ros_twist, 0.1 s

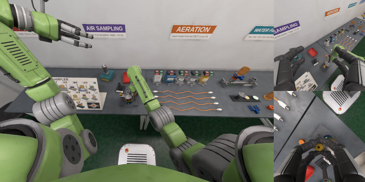R 526 33 135, 0 1 -100, -66 75 0, 0, tips 19 -4 146, 18 5 146, -18 5 146, -18 -2 145. L 518 251 594, 62 -54 -57, -66 -75 0, 85, tips 18 50 147, 18 -50 147, -18 -50 147, -18 50 147. Base. Camera 107 6 784, 57 1 -82, 3 -100 0

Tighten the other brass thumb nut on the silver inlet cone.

right_twist: {linear: {x: 0.002, y: 0.015, z: 0.000}, angular: {x: 0.02, y: -0.01, z: -2.09}}
right_gripper: {position: 0.000}
right_thumb: {thumb_x: 0.000, thumb_y: 0.000, thumb_z: 0.000}
right_index: {index_x: 0.000, index_y: 0.000, index_z: 0.000}
right_middle: {middle_x: 0.000, middle_y: 0.000, middle_z: 0.000}
right_ring: {ring_x: 0.000, ring_y: 0.000, ring_z: 0.000}
left_twist: {linear: {x: 0.000, y: 0.000, z: 0.000}, angular: {x: 0.00, y: 0.00, z: 0.00}}
left_gripper: {position: 0.085}
left_thumb: {thumb_x: 0.000, thumb_y: 0.000, thumb_z: 0.000}
left_index: {index_x: 0.000, index_y: 0.000, index_z: 0.000}
left_middle: {middle_x: 0.000, middle_y: 0.000, middle_z: 0.000}
left_ring: {ring_x: 0.000, ring_y: 0.000, ring_z: 0.000}
cmd_vel: {linear: {x: 0.000, y: 0.000}, angular: {z: 0.00}}
